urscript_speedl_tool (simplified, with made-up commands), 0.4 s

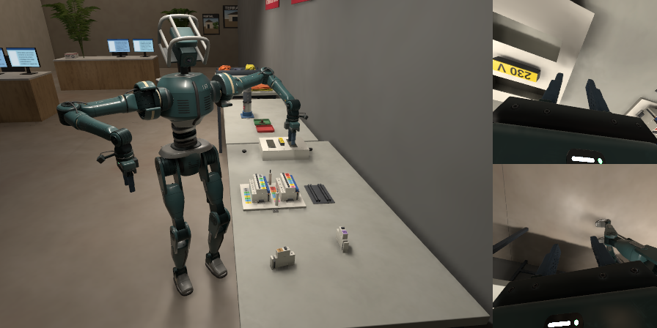R -477 607 1107, -1 100 0, -57 -1 82, 58. L 258 629 1675, 0 100 -1, 20 -1 -98, 44. Base. Camera 752, 0 42 91, 100 0 0

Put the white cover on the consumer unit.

right: speedl(in_tool([0.000, 0.000, 0.000, 0.00, 0.00, 0.00]), a=5)
right: rq_move(121)
left: speedl(in_tool([-0.008, -0.160, 0.009, 0.00, 0.00, -1.80]), a=5)
left: rq_move(152)
set_base([0.000, 0.000, 0.000])
